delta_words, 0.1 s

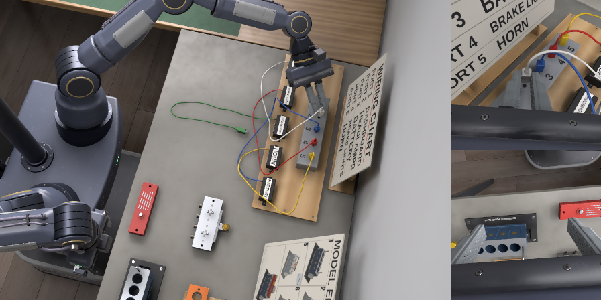R -281 1248 259, 0 100 0, 23 0 97, 110. L 249 1335 652, 31 58 -76, -93 0 -37, 12. Base. Camera 1420, 0 93 37, 100 0 0

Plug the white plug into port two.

R right 0 L down 12 away 1 tipaway 0 close 12 B500500500
